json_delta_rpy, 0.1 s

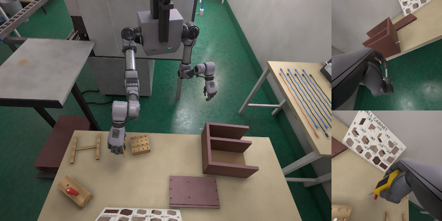R 712 -383 1026, -4 -5 -100, 94 -35 -2, 35, tips 15 22 124, 23 72 125, 5 73 125, -13 72 122, -32 67 109. L 423 254 935, 1 -2 -100, -100 1 -1, 14, tips 16 -26 109, 23 -67 110, 5 -43 74, -11 -40 66, -27 -38 59. Base. Camera 1142 -286 1855, -58 18 -79, 26 96 3

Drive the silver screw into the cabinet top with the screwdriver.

{"right": {"grip": 0.21}, "base": {"forward": -10.8, "left": 2.5, "turn_left": 0.8}}
